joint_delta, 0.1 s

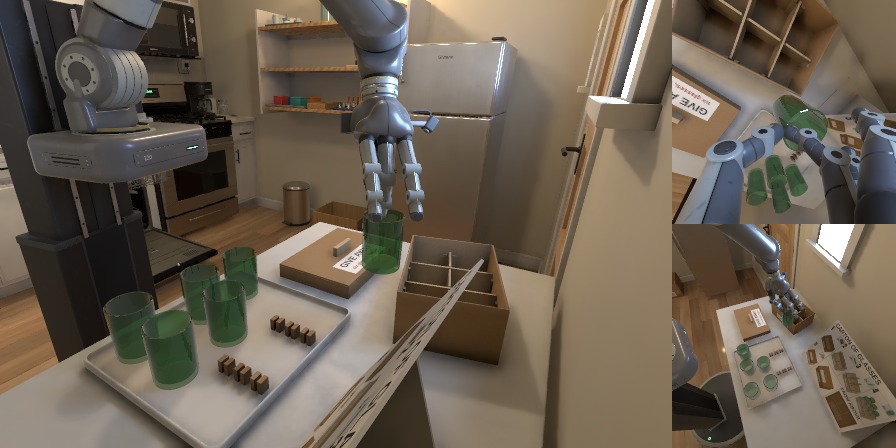R joints -13 29 -5 107 -32 48 73, 610 9 228, 11 -25 -96, 43 -86 27, 0, tips 0 -12 175, 30 95 176, 0 8 178, -30 94 176. Torso joints 862. Base. Camera 729 -565 421, -30 88 -36, 94 33 1

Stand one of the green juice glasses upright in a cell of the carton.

R527548527420489504426500t500520490i500500500m500471483r500500500 B500500500
